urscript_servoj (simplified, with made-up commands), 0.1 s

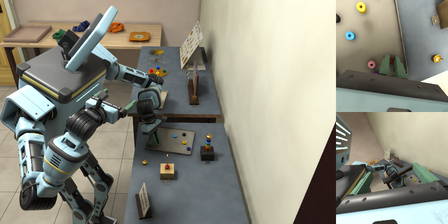R joints 77 45 -12 115 -55 67 -14, 411 -158 461, 5 100 -7, 99 -5 -14, 110. L joints 76 41 -72 126 -133 92 64, 427 137 29, 32 -7 -95, -22 -97 0, 14. Torso joints 450. Base. Camera 900 -931 1014, -30 77 -56, 93 37 1
right: servoj([1.3445, 0.7797, -0.2150, 2.0048, -0.9559, 1.1684, -0.2470])
right: rq_move(0)
left: servoj([1.3205, 0.7075, -1.2538, 2.1971, -2.3142, 1.6019, 1.1196])
left: rq_move(222)
set_torso([0.450])
set_base([0.000, 0.000, 0.0000])

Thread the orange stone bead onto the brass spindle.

left: servoj([1.3307, 0.7093, -1.2445, 2.2093, -2.2971, 1.6206, 1.1238])
left: rq_move(183)
set_base([0.000, 0.000, -0.0001])
